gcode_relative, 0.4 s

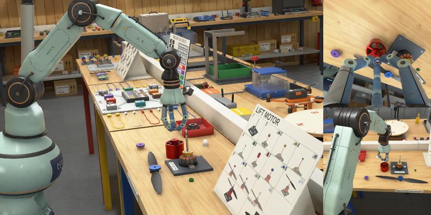R 530 -33 117, 0 0 -100, 23 -97 0, 17, tips 0 -16 147, 15 8 147, -14 8 147. Base. Camera 602 -1868 662, -6 97 -25, 100 5 -6

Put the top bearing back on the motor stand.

G91 G1 X23.3 Y-56.7 Z47.8 A0.2 B0.2 C6.0 S2.0
